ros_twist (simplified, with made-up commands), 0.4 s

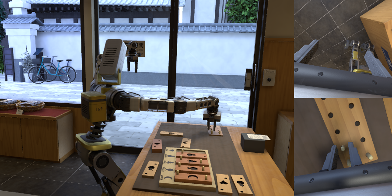R 622 -357 883, 23 18 -96, 60 -80 0, 26. L 432 377 1220, 0 0 -100, 0 -100 0, 110. Base. Camera -669 -1504 1403, 55 82 -19, 83 -55 2

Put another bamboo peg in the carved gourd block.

right_twist: {linear: {x: 0.000, y: 0.000, z: -0.004}, angular: {x: 0.00, y: 0.00, z: 0.00}}
right_gripper: {position: 0.000}
left_twist: {linear: {x: 0.000, y: 0.000, z: 0.000}, angular: {x: 0.00, y: 0.00, z: 0.00}}
left_gripper: {position: 0.110}
cmd_vel: {linear: {x: 0.000, y: 0.000}, angular: {z: 0.000}}
